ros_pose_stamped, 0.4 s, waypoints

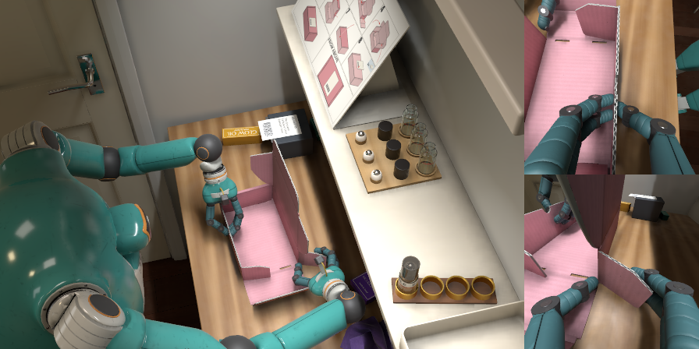R 542 -78 27, -1 88 -47, 99 8 12, 42, tips 0 -27 144, 12 33 146, -12 32 146. L 396 95 39, -5 -51 -86, -99 13 -2, 0, tips 0 11 143, 12 -3 145, -12 -3 143. Base. Camera 140 -930 1595, 21 58 -79, 91 -40 -6
right_pose: {position: {x: 0.5424, y: -0.0776, z: 0.0271}, orientation: {x: -0.559, y: -0.649, z: -0.388, w: 0.341}}
right_gripper: {position: 0.0425}
right_thumb: {thumb_x: 0.0000, thumb_y: -0.0273, thumb_z: 0.1439}
right_index: {index_x: 0.0115, index_y: 0.0326, index_z: 0.1462}
right_middle: {middle_x: -0.0115, middle_y: 0.0320, middle_z: 0.1458}
left_pose: {position: {x: 0.3959, y: 0.0950, z: 0.0393}, orientation: {x: 0.635, y: -0.726, z: 0.182, w: 0.193}}
left_gripper: {position: 0.0000}
left_thumb: {thumb_x: 0.0000, thumb_y: 0.0107, thumb_z: 0.1434}
left_index: {index_x: 0.0115, index_y: -0.0029, index_z: 0.1455}
left_middle: {middle_x: -0.0115, middle_y: -0.0029, middle_z: 0.1433}
base: {forward: 0.0000, left: 0.0000, turn_left: 0.000}

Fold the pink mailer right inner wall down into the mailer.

right_pose: {position: {x: 0.5338, y: -0.0859, z: 0.0261}, orientation: {x: -0.563, y: -0.654, z: -0.403, w: 0.304}}
right_gripper: {position: 0.0735}
right_thumb: {thumb_x: 0.0000, thumb_y: -0.0508, thumb_z: 0.1452}
right_index: {index_x: 0.0115, index_y: 0.0402, index_z: 0.1470}
right_middle: {middle_x: -0.0115, middle_y: 0.0401, middle_z: 0.1467}
left_pose: {position: {x: 0.3950, y: 0.0962, z: 0.0252}, orientation: {x: 0.638, y: -0.726, z: 0.175, w: 0.191}}
left_thumb: {thumb_x: 0.0000, thumb_y: -0.0101, thumb_z: 0.1323}
left_index: {index_x: 0.0115, index_y: 0.0142, index_z: 0.1370}
left_middle: {middle_x: -0.0115, middle_y: 0.0114, middle_z: 0.1373}
